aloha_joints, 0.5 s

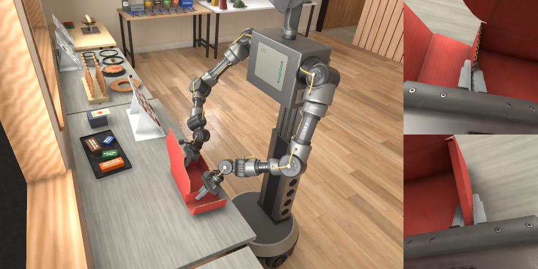R joints 42 19 -87 77 -28 -59 115, 520 -120 26, 48 -5 -87, -9 -100 0, 10. L joints 23 19 -68 78 17 -48 52, 554 132 39, 70 -5 -72, -8 -100 0, 3. Torso joints 925. Base. Camera 1019 1047 1125, -38 -73 -57, -90 44 3
[0.403, 0.340, -1.187, 1.361, 0.294, -0.844, 0.915, 0.02, 0.727, 0.329, -1.511, 1.352, -0.490, -1.030, 2.012, 0.09, 0.925, 0.000, 0.000, 0.000]

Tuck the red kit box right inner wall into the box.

[0.405, 0.340, -1.182, 1.358, 0.285, -0.842, 0.917, 0.00, 0.724, 0.330, -1.497, 1.351, -0.496, -1.027, 2.005, 0.07, 0.923, 0.000, 0.000, 0.000]
